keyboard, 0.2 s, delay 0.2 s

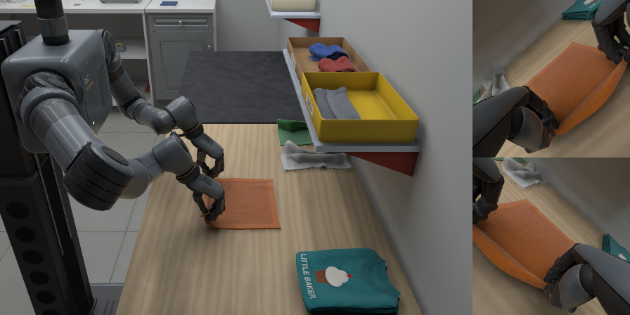R -80 739 945, -13 99 0, 99 13 11, 0, tips 17 45 120, 25 59 125, 6 58 124, -13 53 121. L -88 739 1132, -14 99 -1, -98 -14 11, 0, tips 16 -52 117, 24 -55 123, 6 -58 124, -13 -54 121. Base. Camera 782, 0 51 86, 100 0 0

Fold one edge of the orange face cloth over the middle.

R> d12 r7 j5 middle 0 -1 0 L> d13 r7 w1 j5
